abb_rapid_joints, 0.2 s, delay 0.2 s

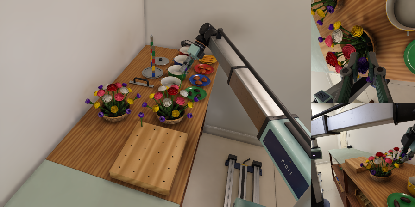R joints -28 93 252 252 39 -111 151, 773 536 147, -56 36 -75, 70 -28 -66, 16. Torso joints 653. Camera -258 335 773, 73 25 -64, 33 -94 1
MoveAbsJ [-28.1,93.3,252.4,252.3,38.5,-111.4,151.2], vmax, fine, tool0;
g_MoveTo 16.0;
Set_torso [653.3];

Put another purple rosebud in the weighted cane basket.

MoveAbsJ [-28.9,89.6,258.6,258.6,39.5,-109.7,152.9], vmax, fine, tool0;
g_MoveTo 14.8;
